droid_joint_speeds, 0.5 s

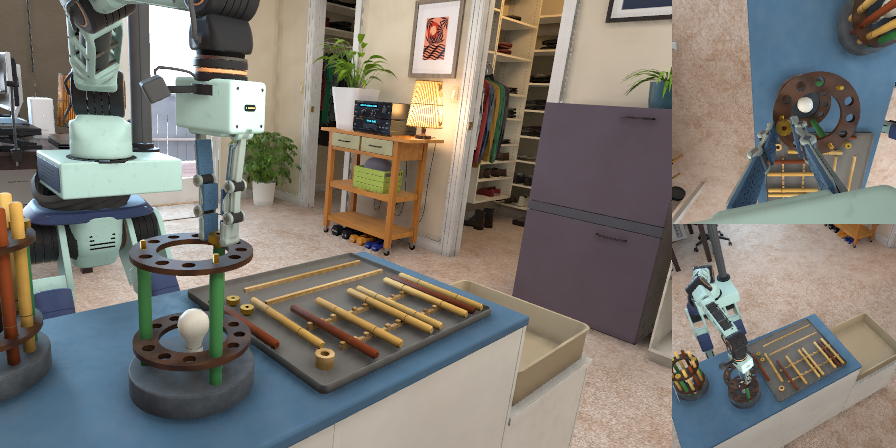R joints 20 60 40 47 -34 82 -98, 691 -62 960, 0 0 -100, -96 -27 0, 24. Torso joints 327. Base. Camera 1232 -363 1131, -71 66 -25, 67 74 7

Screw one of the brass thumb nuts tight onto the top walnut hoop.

[-0.01, 0.05, -0.01, -0.06, -0.01, 0.00, -0.03, 1.00, 0.000, 0.000, 0.000, 0.000]
